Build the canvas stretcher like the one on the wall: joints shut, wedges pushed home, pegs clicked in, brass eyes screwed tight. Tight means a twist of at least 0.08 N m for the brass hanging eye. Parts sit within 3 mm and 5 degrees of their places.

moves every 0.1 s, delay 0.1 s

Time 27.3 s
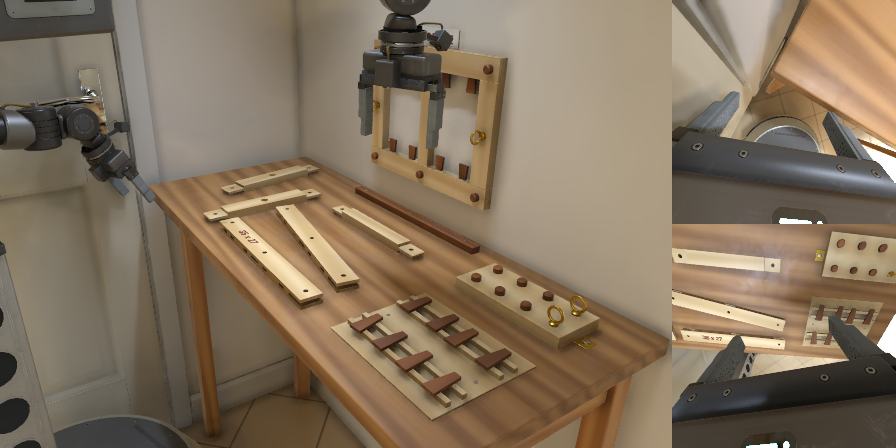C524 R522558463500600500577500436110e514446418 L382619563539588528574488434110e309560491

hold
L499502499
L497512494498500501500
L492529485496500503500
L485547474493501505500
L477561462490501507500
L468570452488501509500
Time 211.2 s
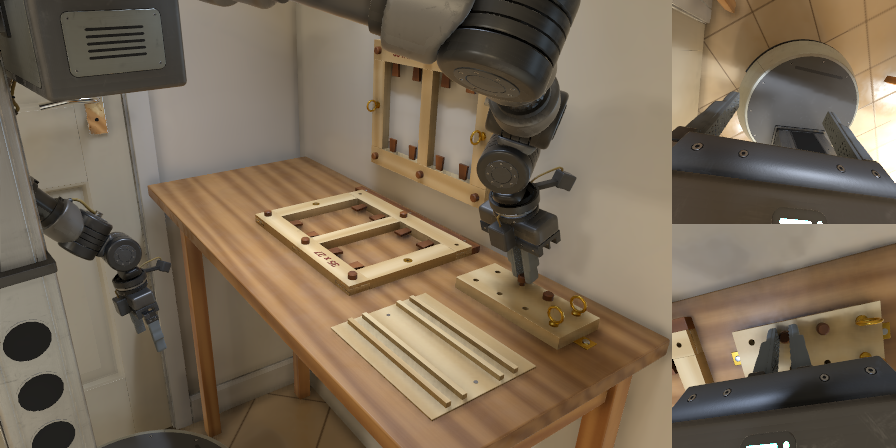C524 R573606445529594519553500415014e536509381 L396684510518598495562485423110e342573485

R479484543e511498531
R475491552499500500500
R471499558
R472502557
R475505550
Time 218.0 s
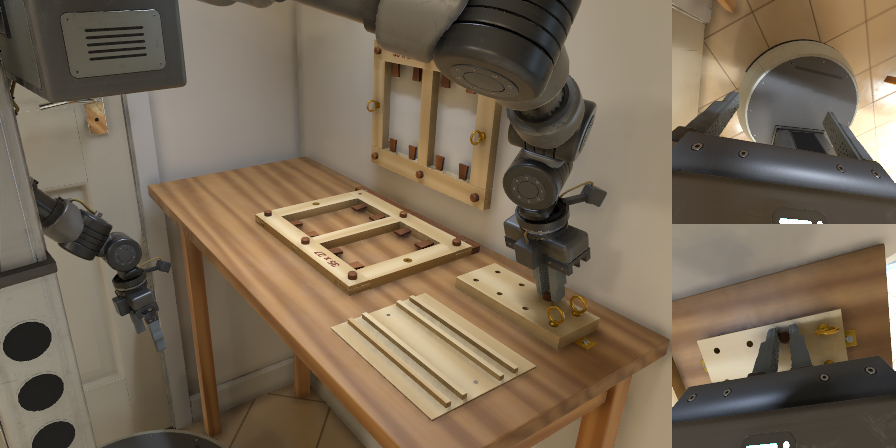C524 R580610434529594518553500415015e534509377 L396684510518598495562485423110e341573485

hold
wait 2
R500489501
R499479503
R491475516500497500500
R481480531500494500500e506493510
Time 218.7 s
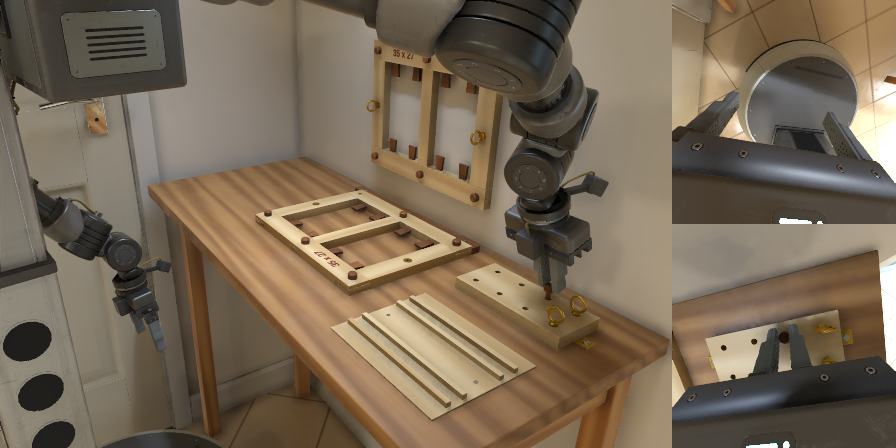C524 R579604436529594519554500416014e534507376 L396684510518598495562485423110e341573485

R471487549500490500500e510499524
R466493559499488500500e512503532
R463497563499487500500e512508539
R462498564500488500500e511509543
R462498564500489500500
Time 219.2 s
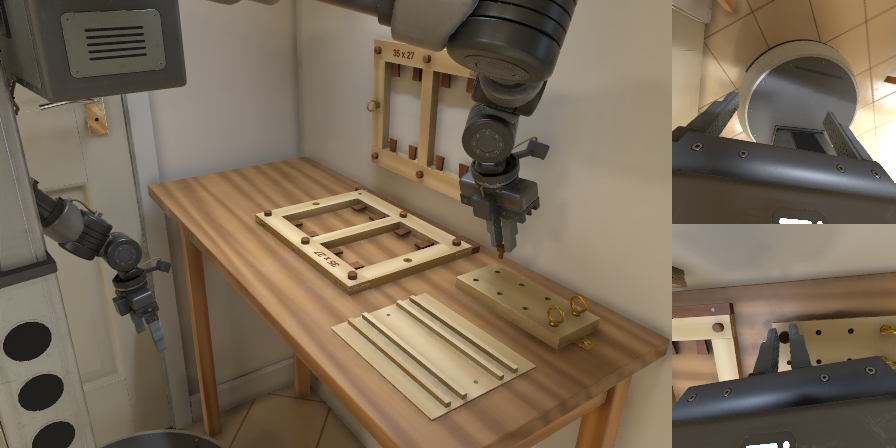C524 R564600463525594523568500427014e539508391 L396684510518598495562485423110e341573485

R462498563500491500500
R463498564500493500500
R463499563e502509560
R463500563e498509565
R463501562500501500500e494508567
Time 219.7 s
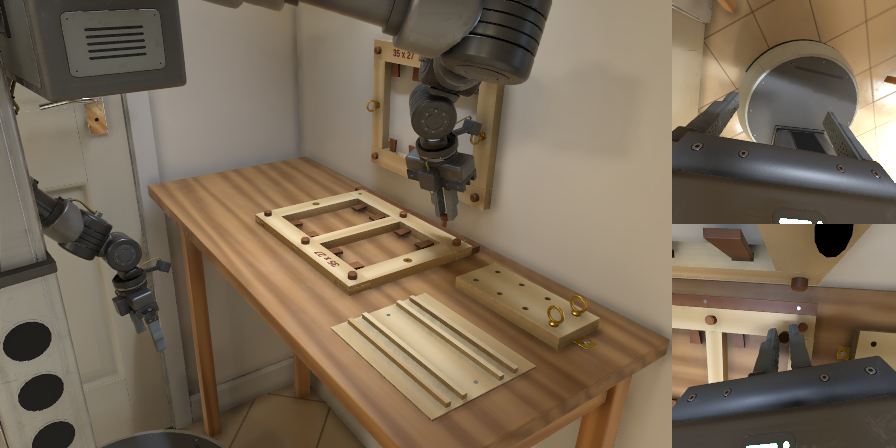C524 R546600493523594525575500434014e541513418 L396684510518598495562485423110e342573485

R463502561500504500500e488509569
R464502562500506500500e482508571
R464502562500509500500e475509572
R464503561500511500500e469509571
R464503560500512500500e463507570
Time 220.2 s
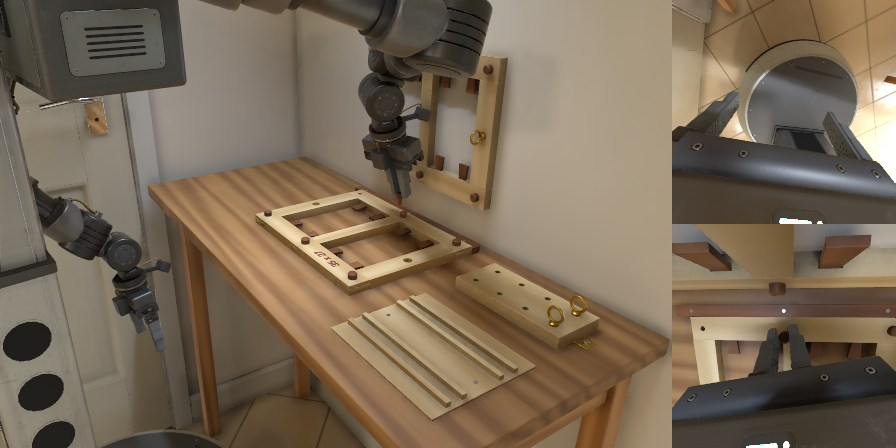C524 R529601523525594522567500426014e532518452 L396684510518598495562485423110e342573485

R464503559500512500500e458505567
R469503552500511499500e458503557
R474503544501509499500e461502546
R482504530501506499500
R490505517501504500500
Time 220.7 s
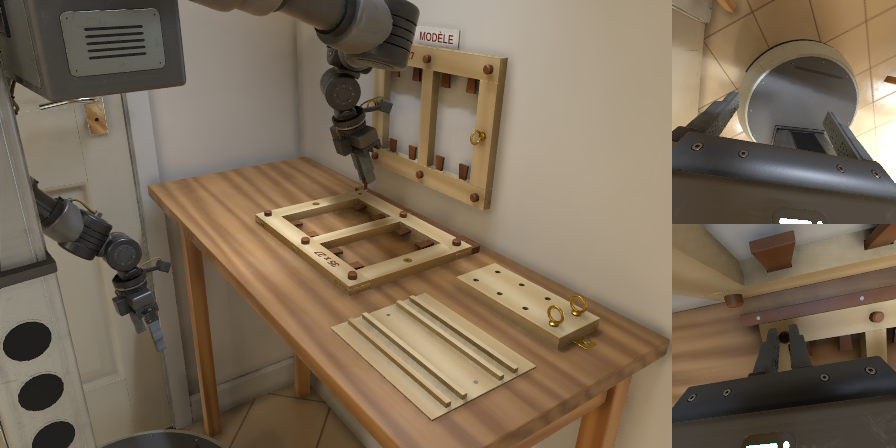C524 R515602546529594518554499416014e513519478 L396684510518598495562485423110e342573485

R496504507
hold
hold
R500500500
hold
R500502500
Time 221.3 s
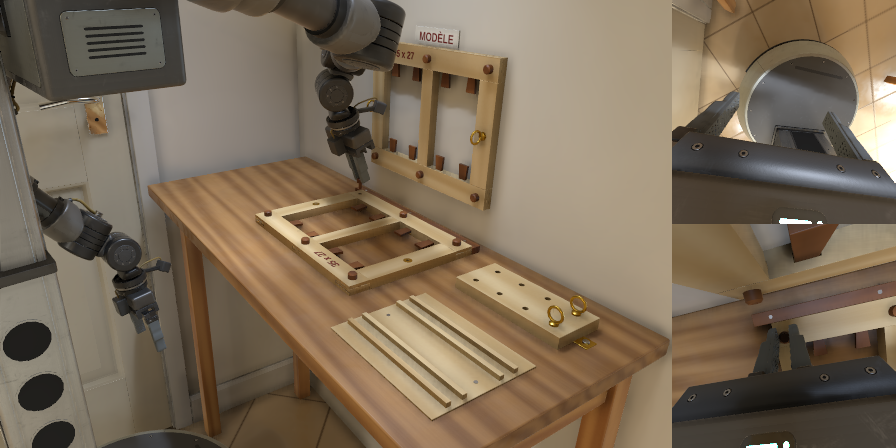C524 R514604548529594518553500415014e511520480 L396684510518598495562485423110e342573485

R499506500
R499508500
R499508500
R500506500
R500507499
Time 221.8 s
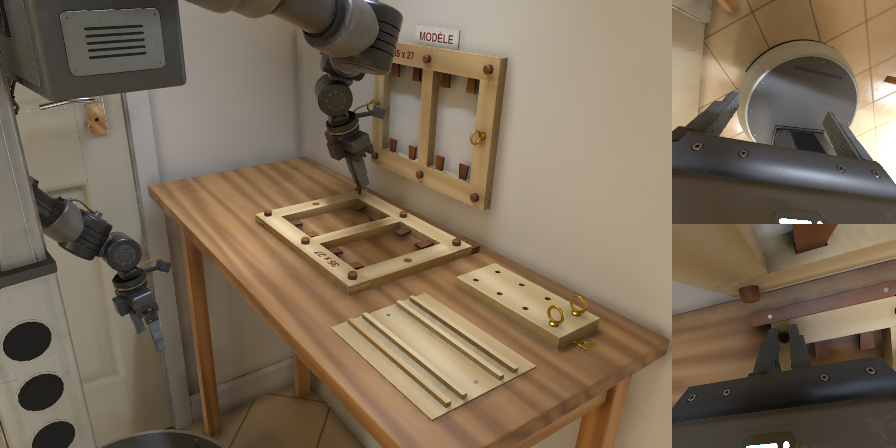C524 R514607548529594518553500415014e510522480 L396684510518598495562485423110e342573485

R500507499
R500507499
R500507500
R500509500
R500510500
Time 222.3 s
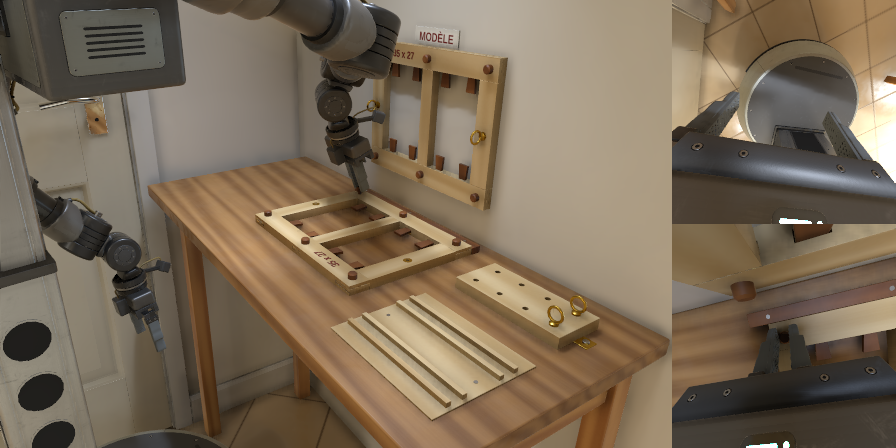C524 R514609548529594518553500415014e509523480 L396684510518598495562485423110e342573485

R500510500
R501510500
hold
hold
hold
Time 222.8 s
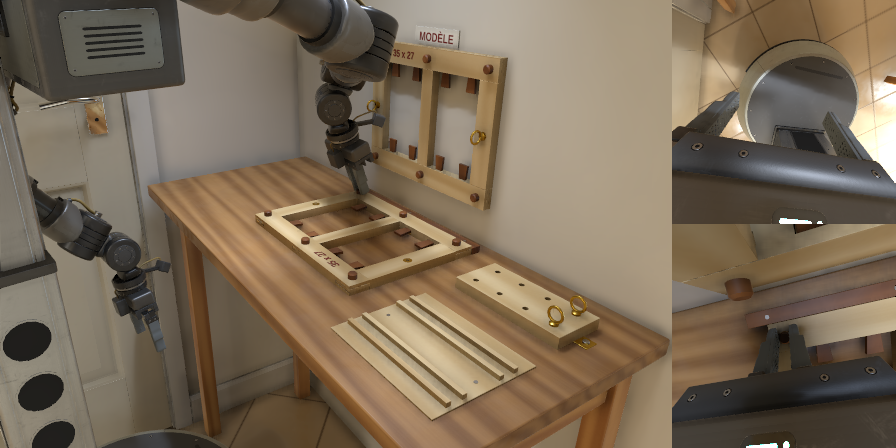C524 R514611548529594518553500415014e509524480 L396684510518598495562485423110e342573485

R500505500
R500505500499500500517
R500503500
R500502500499500501521
R500500500
hold
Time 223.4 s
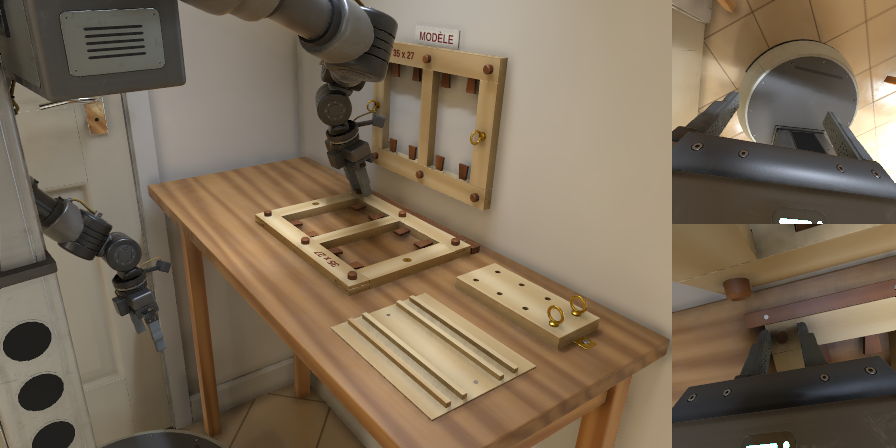C524 R514611548529594517553500415035e509524480 L396684510518598495562485423110e342573485

hold
R499498500
R499490500
R500481499500498500491
R504477489500489500500
R506479476499477500500e537484471
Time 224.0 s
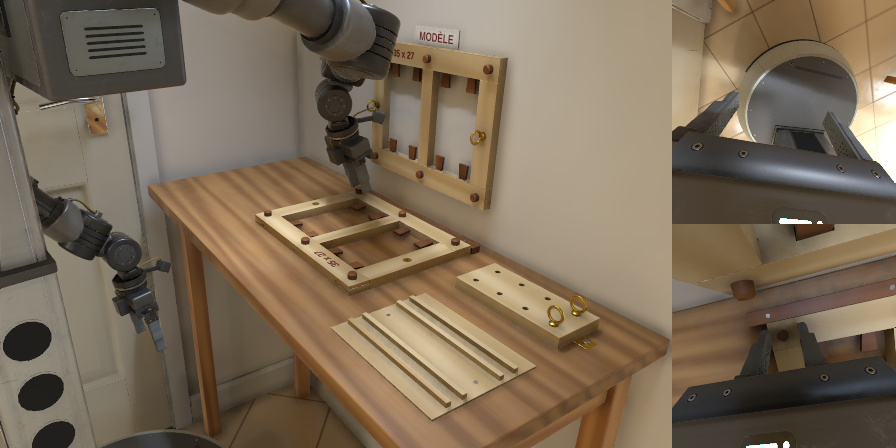C524 R513606548529594518554500416035e512521478 L396684510518598495562485423110e342573485

R510485459497462501500
R512491447495450501500
R514495438495442501500
R513496436495440502500e541480430
R514496435495440501500e532478437
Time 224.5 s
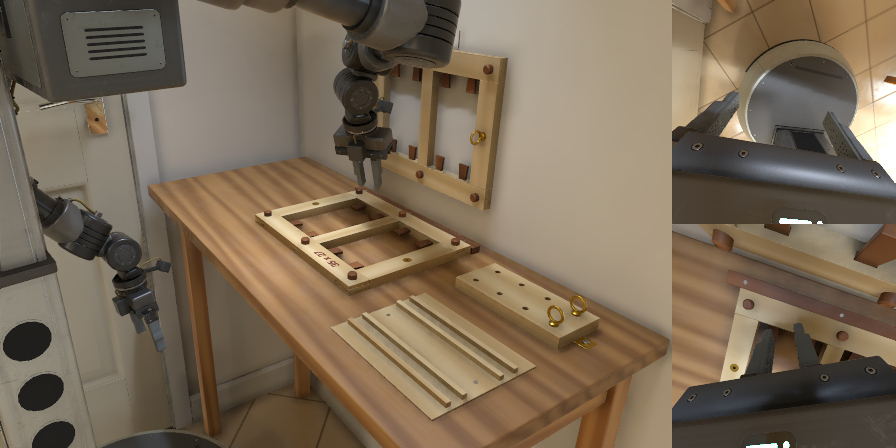C524 R518601526511596527596497473026e534513450 L396684510518598495562485423110e342573485

R514496436495440500500e524476445
R516497436495440499500e518477452
R519496436496440499500e514475458
R522498437496440498500
R524498438497440497500
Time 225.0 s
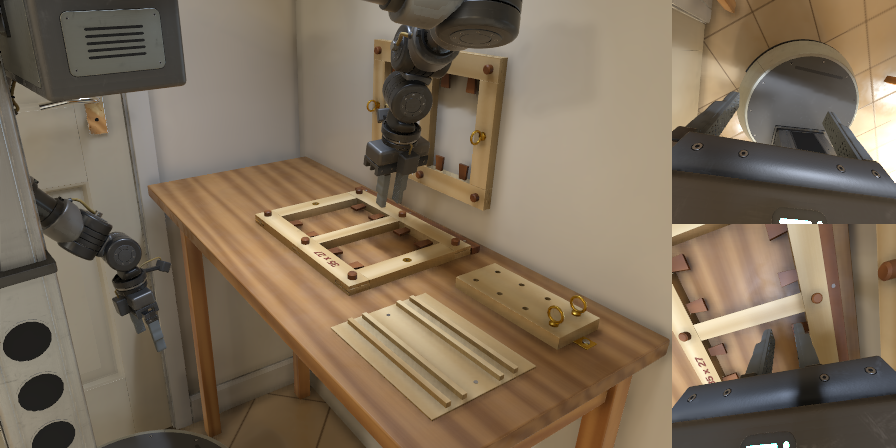C524 R526599495488598518575497566026e543502427 L396684510518598495562485423110e341573485

R526498439497440496500
R528498440498440496500
R530499441499440495500e503480478
R531500442500440495500e502479478
R533500443501440496500e501489472
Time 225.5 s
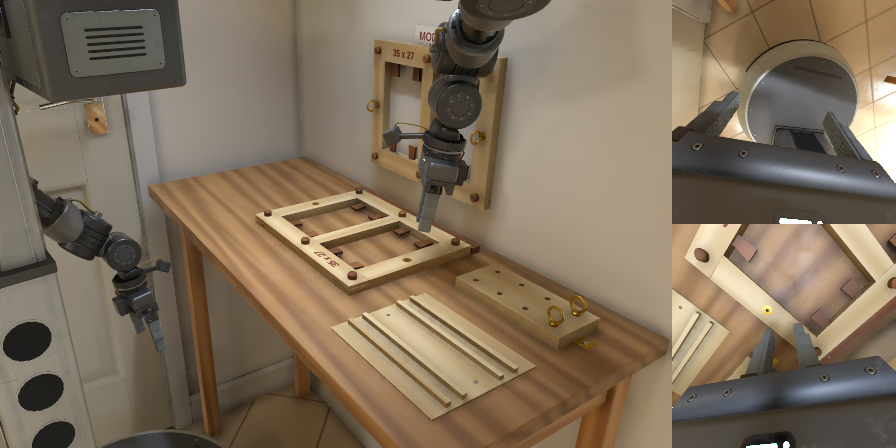C524 R539598466486599501486497599026e545492415 L396684510518598495562485423110e342573485

R535501445501440496500e498494466
R536502446502440497500e497501462
R537502448503440497500
R538502449504440498500
R539502452504441498500
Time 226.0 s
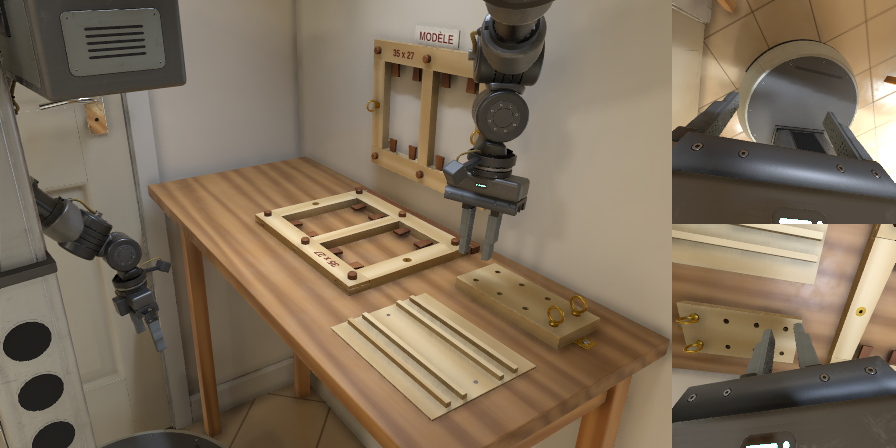C524 R556599440495600494410497543026e543490398 L396684510518598495562485423110e342573485

R537502456504445499500e493501468
R533502461504451499500e491509468 Le500500499
R527501467503459499500e491511472
R521500473502467499500
R514502482502477499500
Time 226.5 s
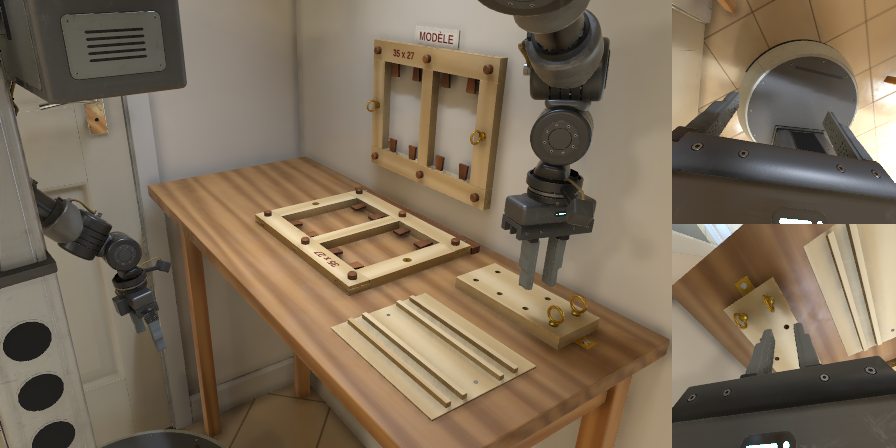C524 R572599420500600498407499464026e540492385 L396684510518598495562485423110e342572485

R509500489501485500500
R505500495501492500500
hold
R500500500
hold
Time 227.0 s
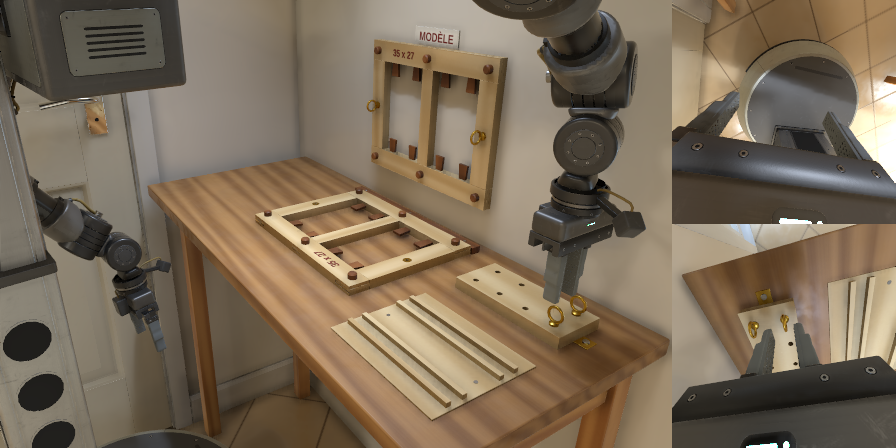C524 R575600416500600500415500447026e539492383 L396684510518598495562485423110e342573485

hold
hold
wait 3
R500502501500506500500
R500504501499512500500
R500506501499517500500
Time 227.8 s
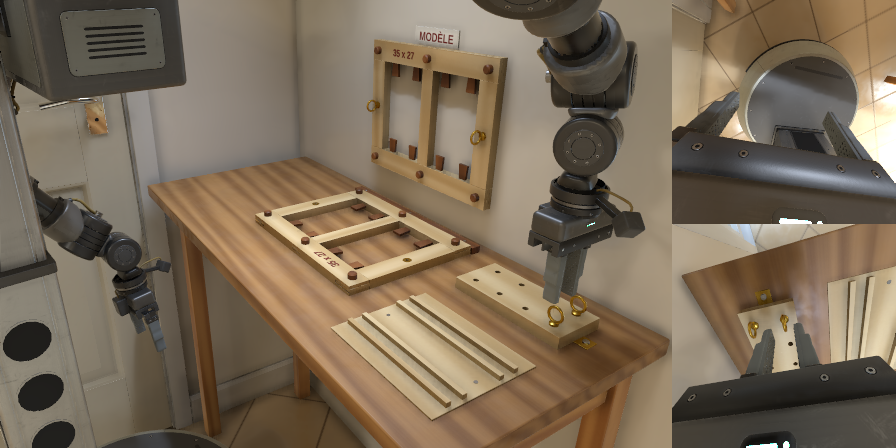C524 R575600417500600500413500451026e539493384 L396684510518598495562485423110e342573485

R500507501500517500500
R500513501500513500500
R500518500500507499500
R500519500500503500500
R500515500
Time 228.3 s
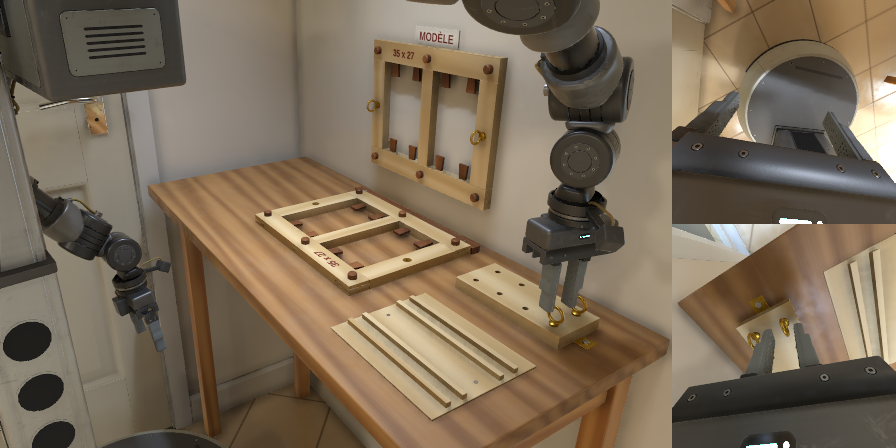C524 R575606417500600499405500469026e540497386 L396684510518598495562485423110e342573485

R500509501
hold
R500500500
hold
R500499500500500499474
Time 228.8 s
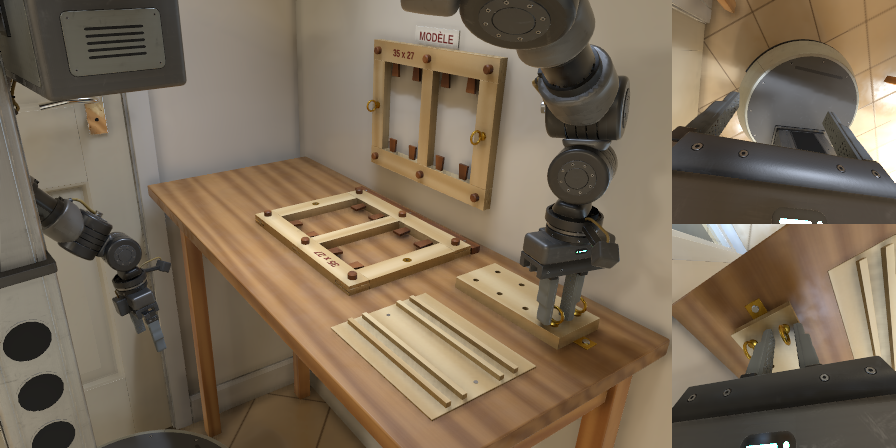C524 R575609417500600500405500470026e540499387 L396684510518598495562485423110e342573485

hold
R500500500
hold
hold
hold
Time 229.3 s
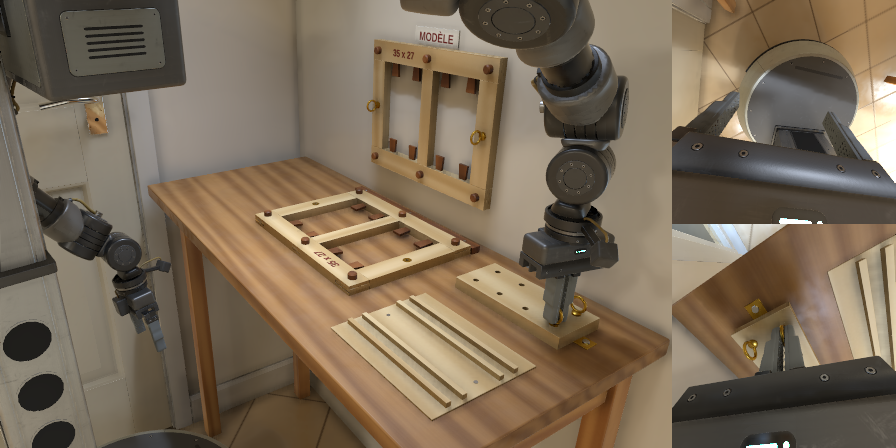C524 R575609417500600500405500470004e540499387 L396684510518598495562485423110e342573485

hold
hold
R501489501
R499480503500499500500
R490476515500493500500
R476481529500486501500
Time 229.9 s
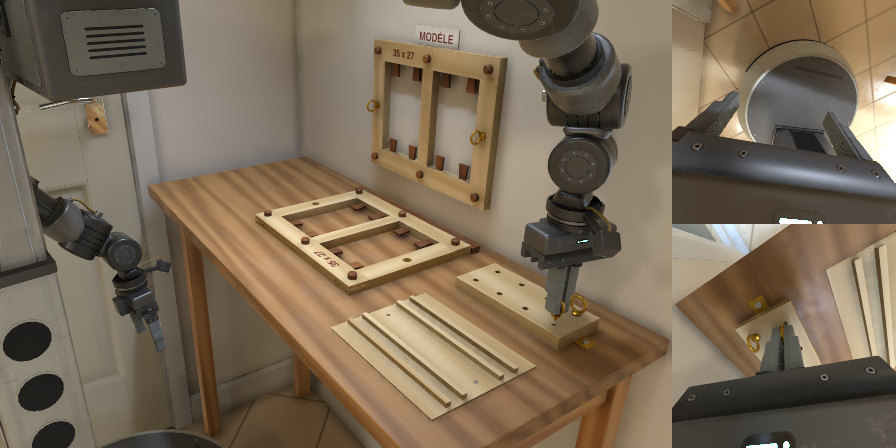C524 R574604418500600500405500468004e540495385 L396684510518598495562485423110e342573485

R465487545500480500500
R460493554500477500500
R457496557500475500500e510496535
R457497558500474501500
R456497557500474501500
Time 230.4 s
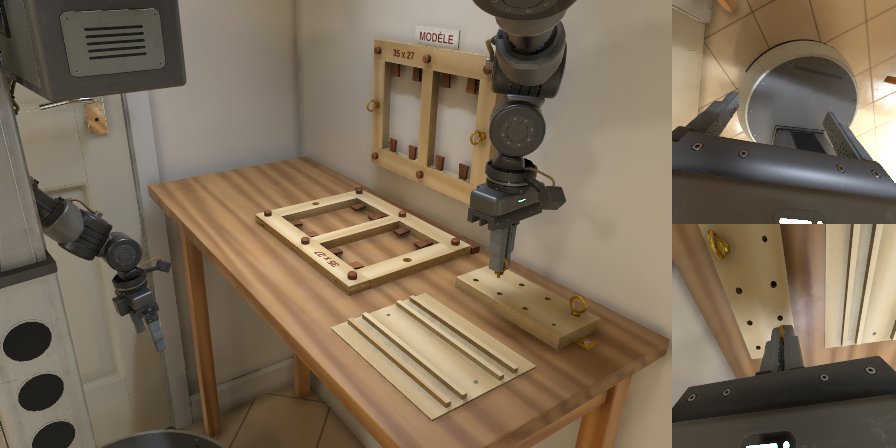C524 R556600443501600500424500435004e543492397 L396684510518598495562485423110e342573485

R456497557500475501500
R456498557500475500500
R457498557500475500500
R456499557500474500500
R456499557500474501500
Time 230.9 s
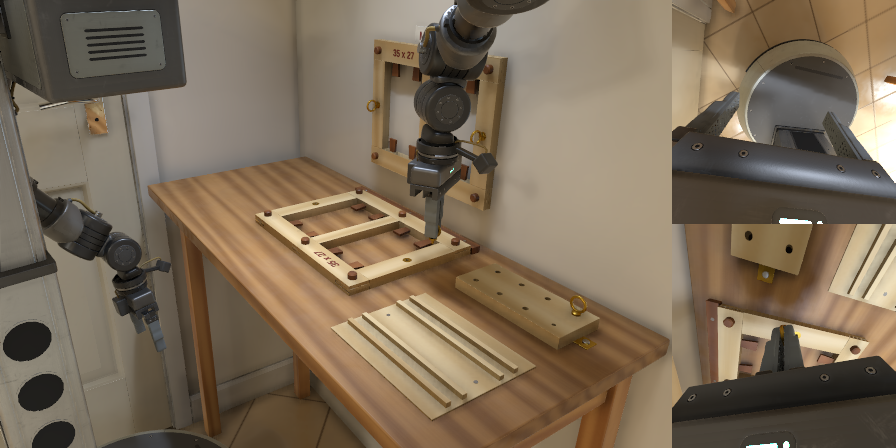C524 R535599471500600500458500409004e545494422 L396684510518598495562485423110e342573485

R457500557500474501500e489501565
R457500557500475500500
R456501558501474500500
R456502557501475500500
R457502557500474500500
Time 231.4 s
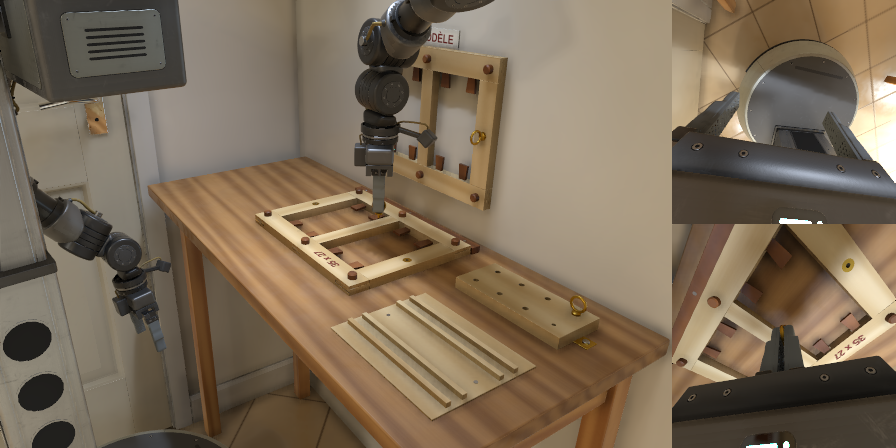C524 R514599498500600500500500400004e537495453 L396684510518598495562485423110e342573485

R457502557500474500500
R457502556500475500500
R459502554501476500500
R463502548501479500500
R470502539500483500500
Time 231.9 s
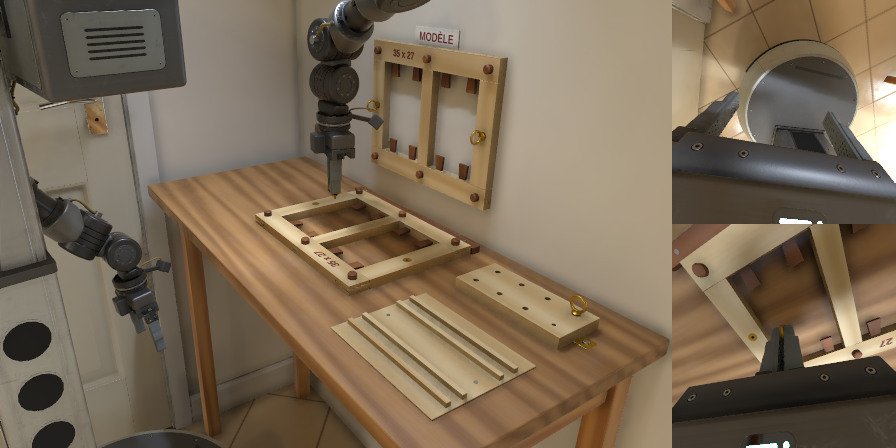C524 R494601524500600500540500408004e519497480 L396684510518598495562485423110e342573485

R479501526500488500500e473496526
R487500517501492500500e481494519
R495500508501496500500
R498500503
hold
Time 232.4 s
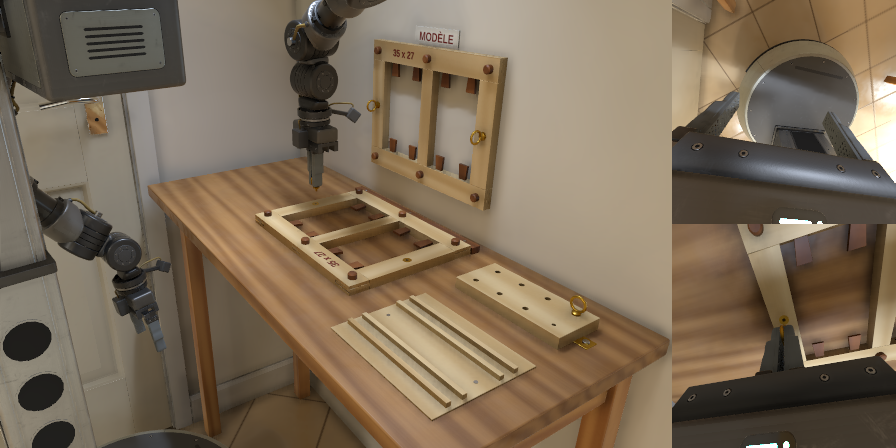C524 R488601532500600500551500414004e511496488 L396684510518598495562485423110e342573485

hold
R500506500
R499512500
R499516499e494506504
R499515500
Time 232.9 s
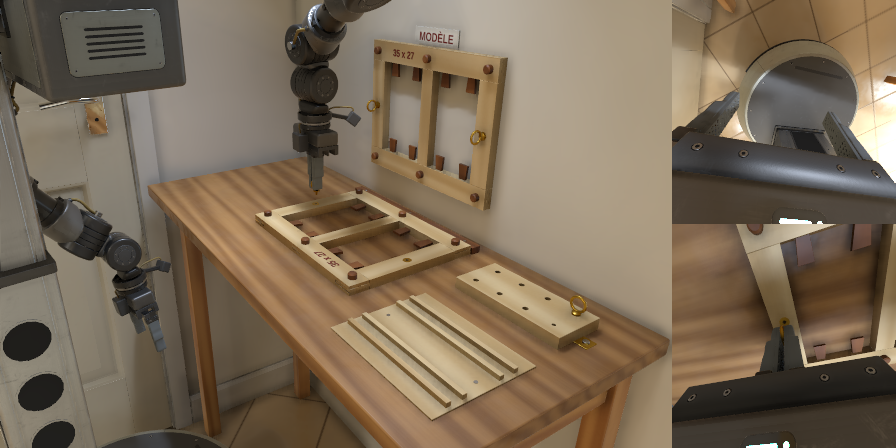C524 R488605532500600500551500414004e509498489 L396684510518598495562485423110e342573485

R500511500
R500508500
R500505500
R500503500500504500500
R500502500500524500500
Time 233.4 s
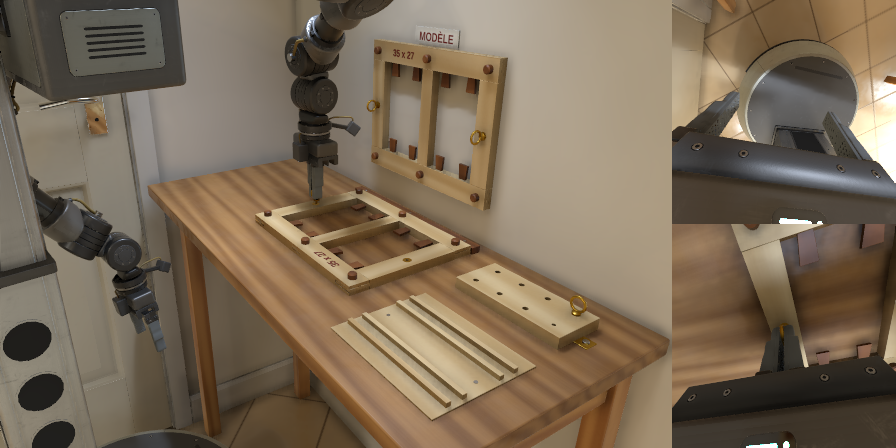C524 R488608533500600500550500413004e508500489 L396684510518598495562485423110e342573485

R500502500500548500500
R500502500500564500500
R500502500500568500500
R500503499500568500500
R501502500500568501500
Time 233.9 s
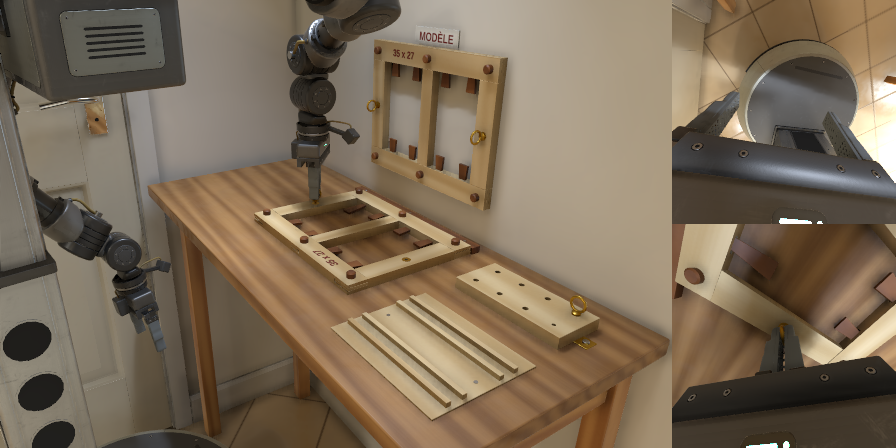C524 R488608533501600500460500408004e510508486 L396684510518598495562485423110e342573485

R501501500500568501500
R501501500500569501500
R501501500501568500500
R501501500501567500500e501509497
R501501500500568500500e501503498
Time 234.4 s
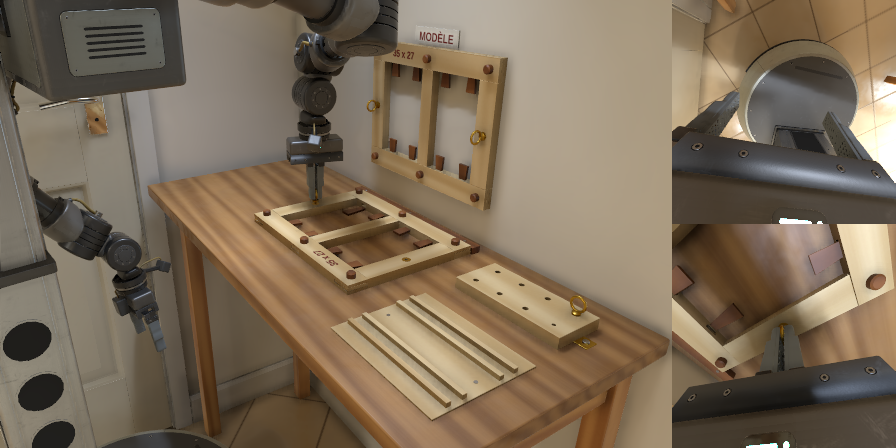C524 R488609533500600500400500496004e510515483 L396684510518598495562485423110e342573485

R501501500500568499500e500502499
R501501500500567499500e501501498
R501501500501567499500e501501499
R501501499501567499500e502501498
R501501499500568499500e500501500
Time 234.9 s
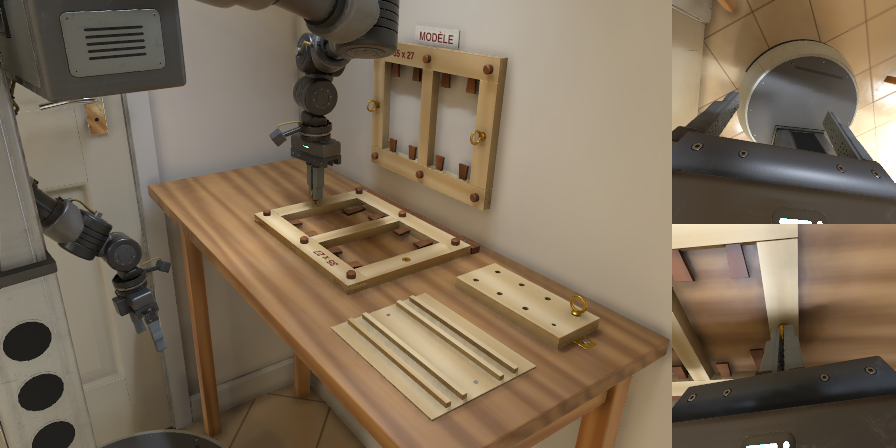C524 R488609533499600500453500588004e511516482 L396684510518598495562485423110e342573485

R501501499500568499500e500500500
R501501500500568499500e499501501
R501501500500568499500e499500501
R501501500500567499500e499499502
R500501500500568499500e499500501
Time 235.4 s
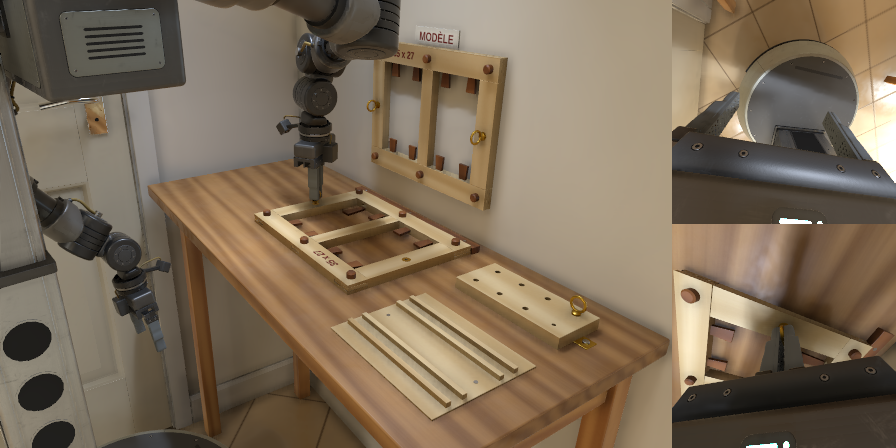C524 R488609532500600500559500581004e511516482 L396684510518598495562485423110e342573485

R500502500500567500500e499501501
R500502500500567500500e499500501
R500502500500567500500e499500501
R500502500499568500500e498502501
R500502500499568500500
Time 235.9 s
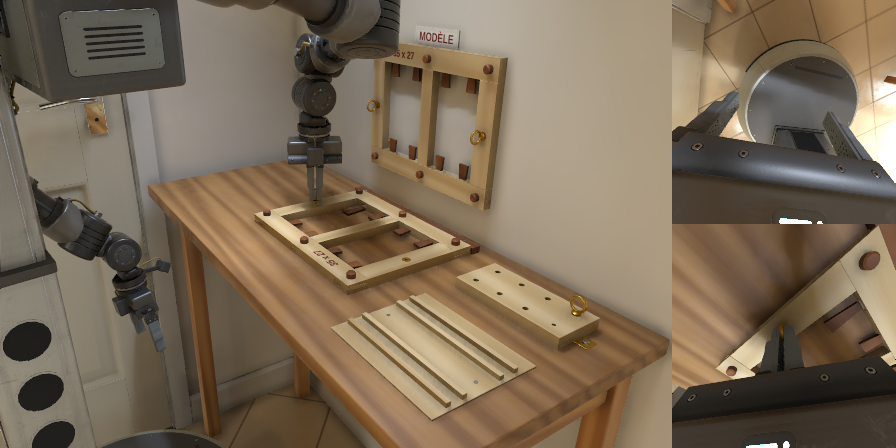C524 R488609532500600500599500483004e511516482 L396684510518598495562485423110e342573485

R501502500499568500500
R501502500500564501500e498514496
R501502500500542501500
R501502500500520501500
hold
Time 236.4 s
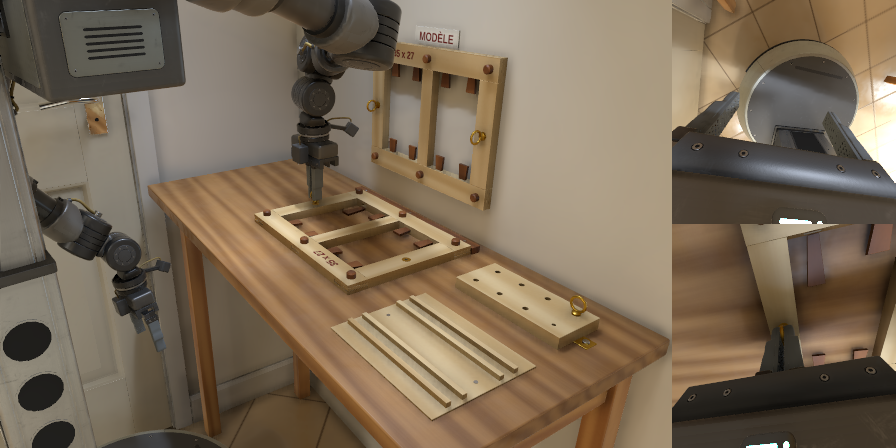C524 R488609532500600500554500416004e510520481 L396684510518598495562485423110e342573485

hold
hold
R501501500499499500533
R501500500499496500500
R501500500499475500500
R501500500500452501500
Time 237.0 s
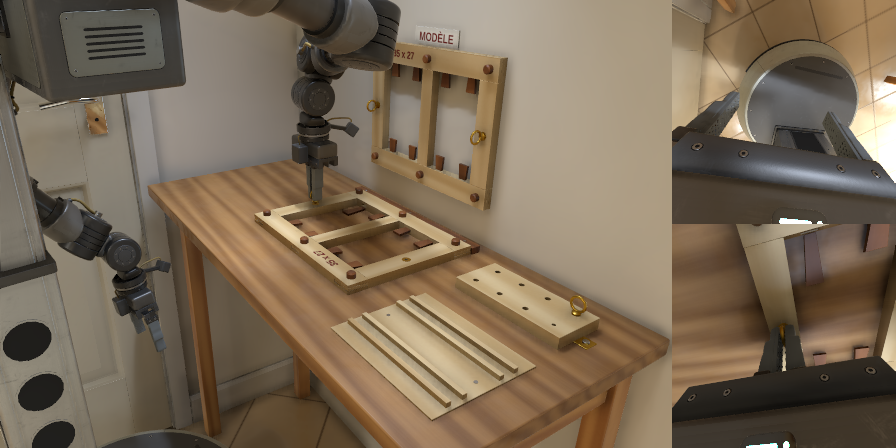C524 R488609532501600500561499421021e510520481 L396684510518598495562485423110e342573485

R500499500500436501500
R500499500500433500500e501482507
R499499500500432500500
R500499500500432500500
R500500500500433500500
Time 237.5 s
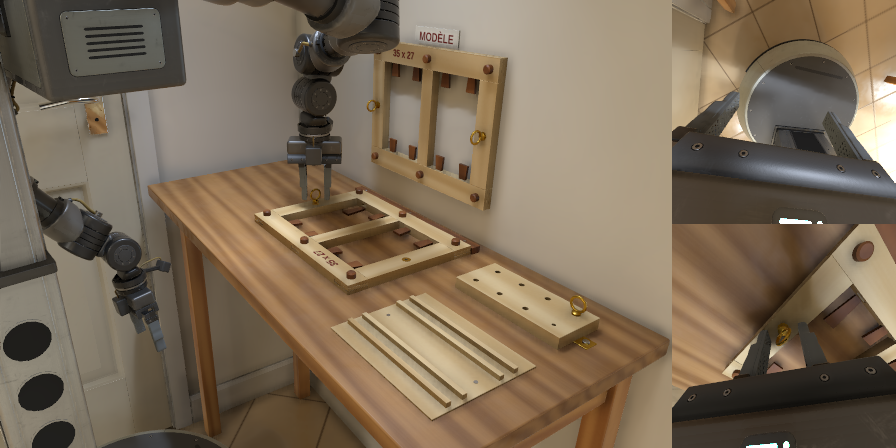C524 R488609532500600500598500518037e511512484 L396684510518598495562485423110e342573485

R501500500500433500500e497479510
R501500501500432500500
R500499501500432500500
R500500500500433500500
R500500500500432500500e496489506
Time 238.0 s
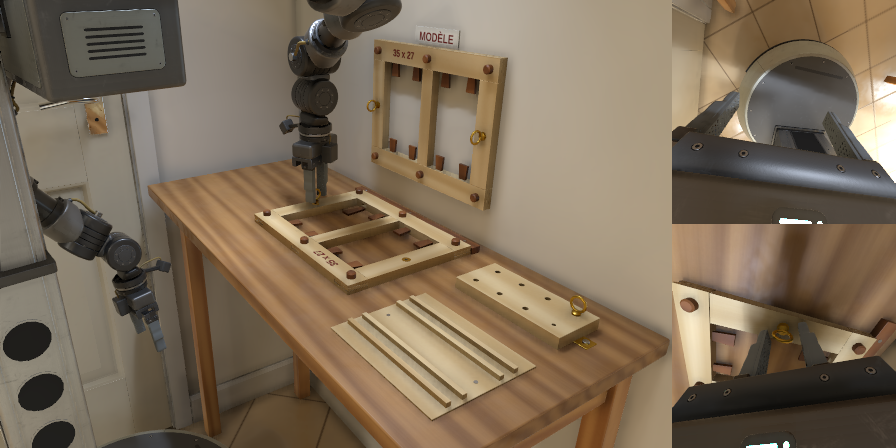C524 R488609533500600500527500596037e509503488 L396684510518598495562485423110e342573485

R500500500500433500500e497494504
R500500500500433500500e500500500
R500499500500433500500e499500502
R500500500500432500500e500499500
R500500501500432500500e499500501
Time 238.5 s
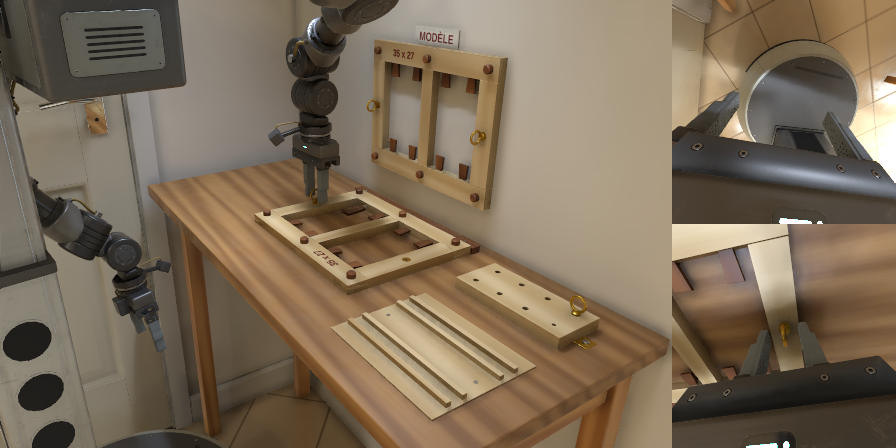C524 R488609533500600500426500567037e508501489 L396684510518598495562485423110e342573485

R499500500500433500500e500503500
R499500500500432500500e499500501
R500500500500433500500e500499500
R500500500500432500500e500499500
R500500500500432500500e501501499
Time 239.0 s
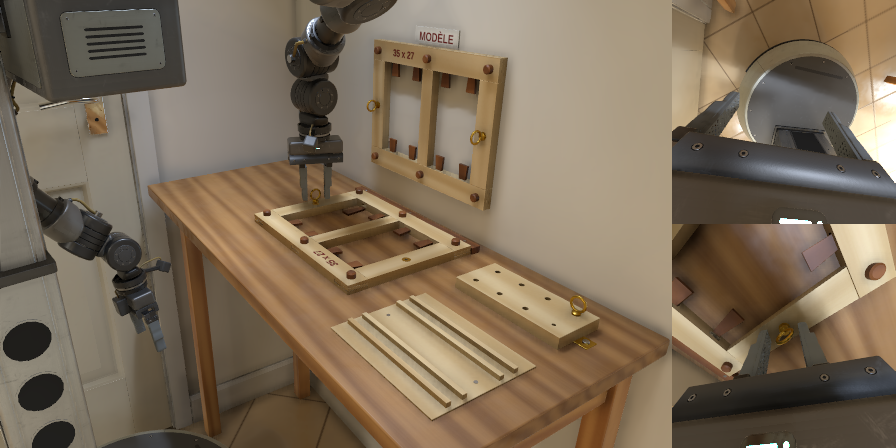C524 R488609533500600500407500463037e508501489 L396684510518598495562485423110e342573485

R499499499500432500500e500501501
R500500499500432500500e501500499
R500500500500433500500e499497501
R500500500500433500500
R500499500499433500500
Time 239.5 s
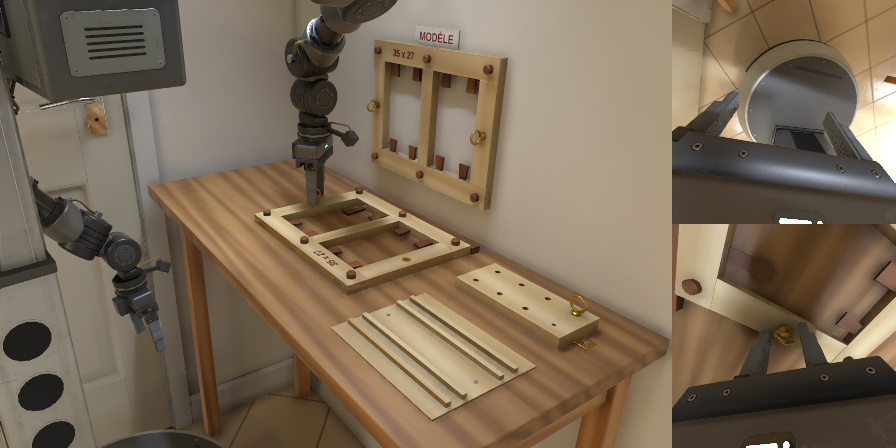C524 R488609533500600500493500400037e508500489 L396684510518598495562485423110e342573485

R500500499499436500500
R500500500500457500500
R499500500500480501463
hold
R501500499
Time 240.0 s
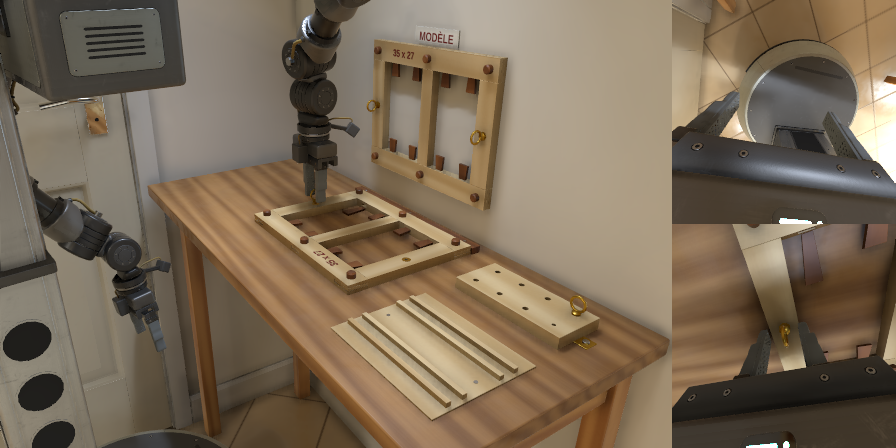C524 R488609533500600500552500414034e505495492 L396684510518598495562485423110e342573485

hold
hold
hold
R500500500500504500500
R500500500500525500500
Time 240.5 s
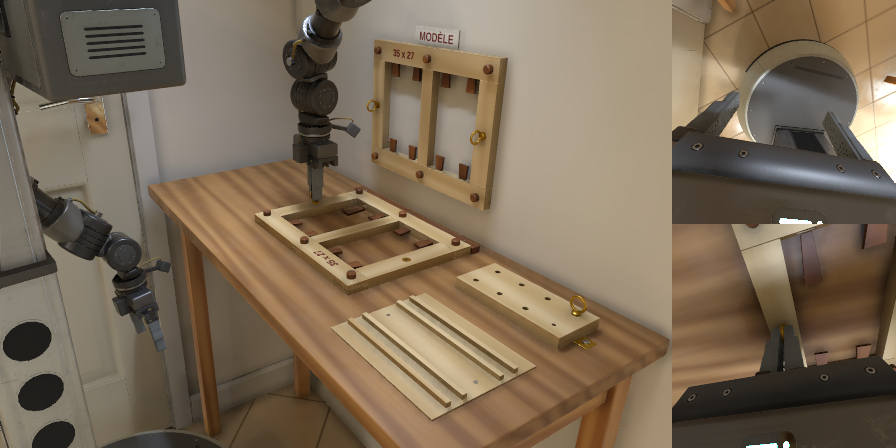C524 R488609532500600500550500414004e505495492 L396684510518598495562485423110e342573485

R500501500500549500500
R500501500500564500500
R500501500500567500500
R500501501500567500500
R500501501500567499500
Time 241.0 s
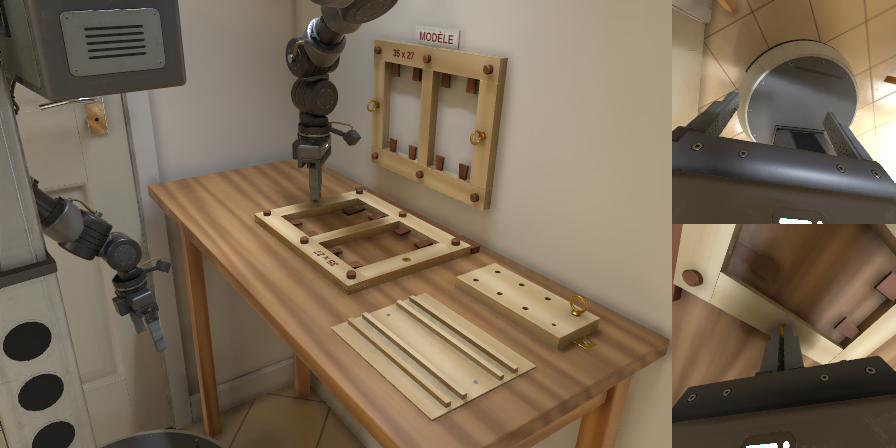C524 R488609533500600500459500409004e509503488 L396684510518598495562485423110e342573485

R500501501500568499500
R500501501500568500500
R501501501501568500500
R501501501500568500500
R501501501500567500500
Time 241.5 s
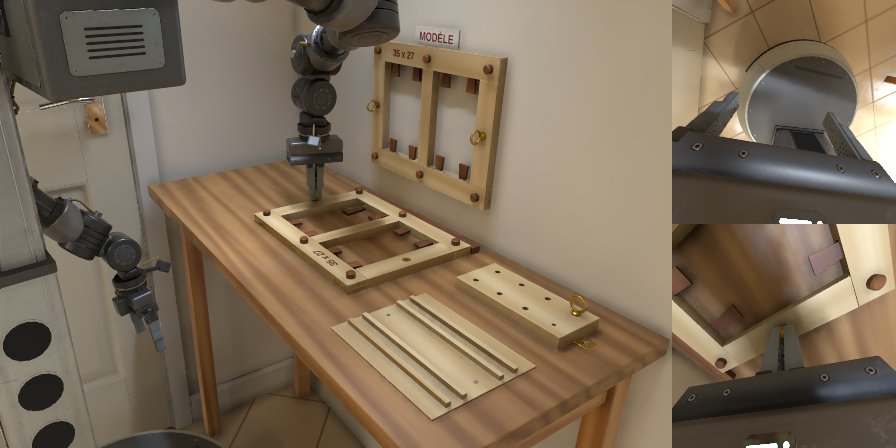C524 R488609533500600500400500497004e511513484 L396684510518598495562485423110e342573485

R502501501500567500500e500512496
R502501500500568500500e501506497
R502501500500568500500e500501500
R502501500500567500500e500499501
R502502500500567500500
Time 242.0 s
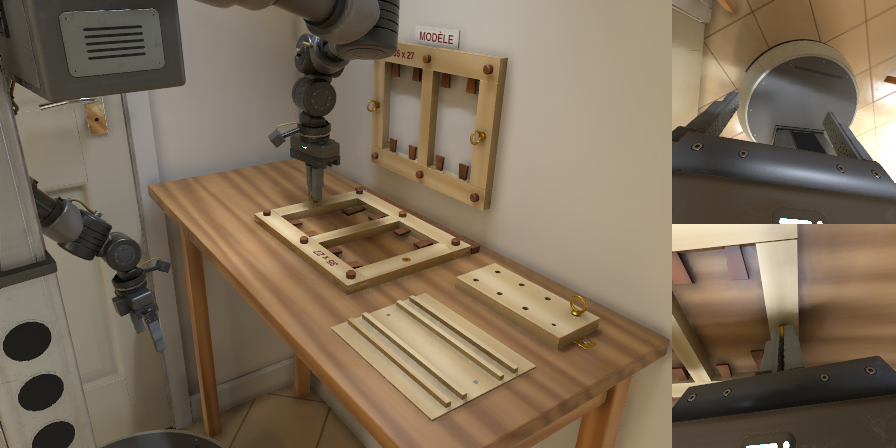C524 R488609532500600500454500589004e511516482 L396684510518598495562485423110e342573485

R502502500500567500500e500501500
R502502500500568500500e499500501
R502502500499568500500e498500502
R501502500500568500500e499501501
R501502500500567500500e500499501
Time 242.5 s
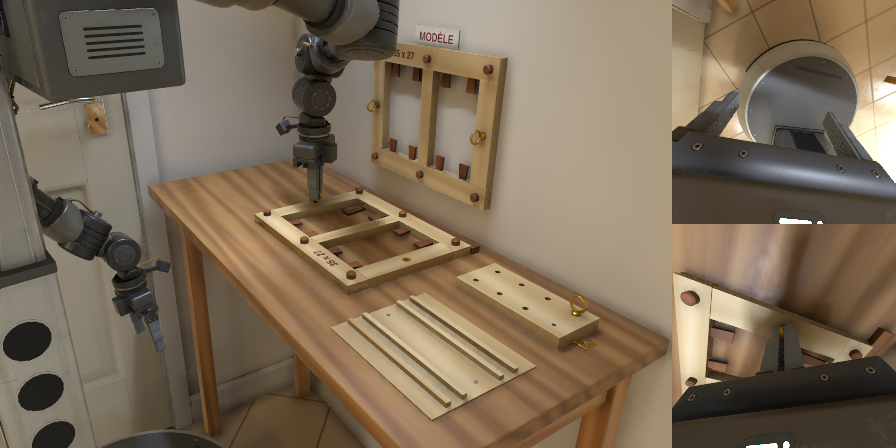C524 R488609532500600500560500580004e511516482 L396684510518598495562485423110e342573485

R501502500500567500500e500499500
R501502500500567500500e499501501
R501502500500567500500e500500500
R500502500500567500500e499503500
R500502500500568500500e499503500
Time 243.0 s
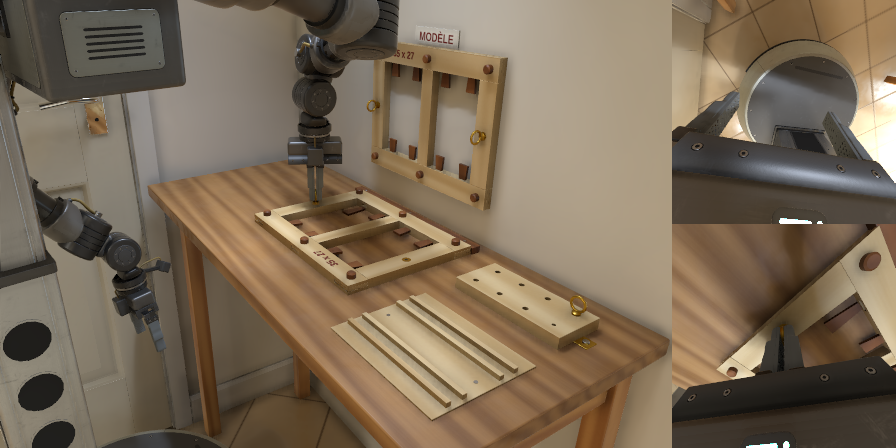C524 R488609533500600500599500483004e511516482 L396684510518598495562485423110e342573485

R500502500500568500500
R500502500500563500500
R500502500500543500500e499509497
R500502500500520500500
hold
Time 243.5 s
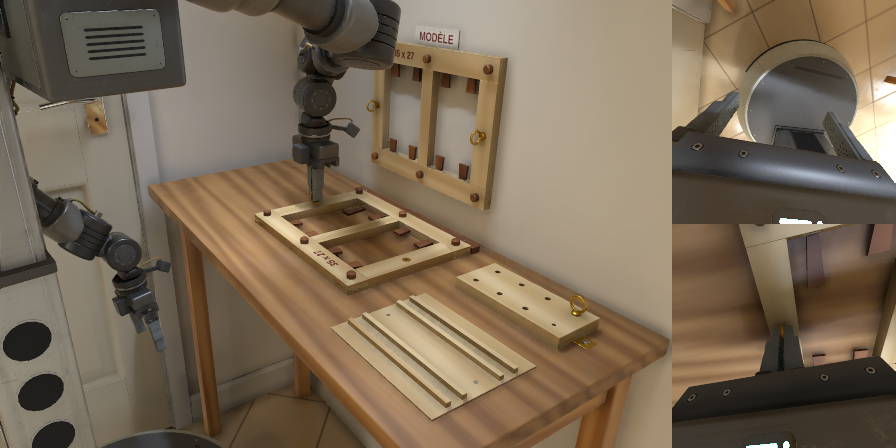C524 R488609532500600500553500415004e510519481 L396684510518598495562485423110e342573485

hold
hold
R500501500500499500533
R500500500500496500500
R500500500500475500500
R499499500500451500500
